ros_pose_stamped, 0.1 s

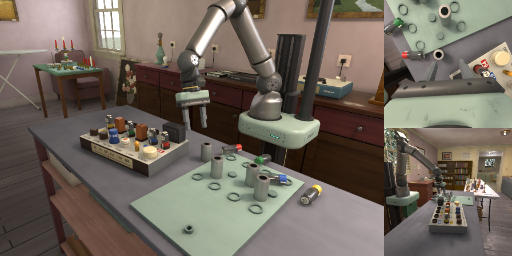R 515 -10 134, 9 30 -95, 95 -31 0, 54. Base. Camera 1120 555 460, -67 -65 -37, -70 71 2
pose: {position: {x: 0.5150, y: -0.0103, z: 0.1344}, orientation: {x: -0.798, y: -0.582, z: -0.126, w: 0.094}}
gripper: {position: 0.0538}
base: {forward: 0.0000, left: 0.0000, turn_left: 0.000}

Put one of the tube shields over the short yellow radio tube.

pose: {position: {x: 0.5065, y: 0.0027, z: 0.1205}, orientation: {x: -0.698, y: -0.701, z: -0.105, w: 0.104}}
base: {forward: 0.0000, left: 0.0001, turn_left: 0.000}
